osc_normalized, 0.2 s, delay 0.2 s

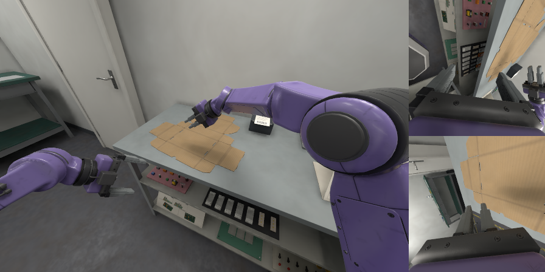R 655 5 143, 41 65 -64, -33 -54 -77, 20. L 444 196 73, 38 -59 -71, 63 -39 67, 94. Base. Camera 137 -8 458, 80 -8 -60, -10 -100 0

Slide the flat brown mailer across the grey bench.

[-0.003, -0.005, -0.001, 0.000, 0.000, 0.000, 0.57, 0.001, -0.003, -0.002, 0.000, 0.000, 0.000, -1.00, 0.204, -0.006, -0.093]
